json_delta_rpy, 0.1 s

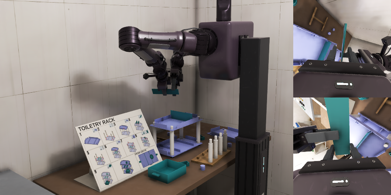R 363 -23 328, -30 64 -71, 30 -64 -71, 49. L 399 11 335, 30 -64 -70, 30 -64 71, 36. Base. Camera -679 1547 685, 61 -77 -20, -79 -62 -3

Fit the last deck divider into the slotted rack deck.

{"right": {"grip": 0.35}, "left": {"grip": 0.00}}
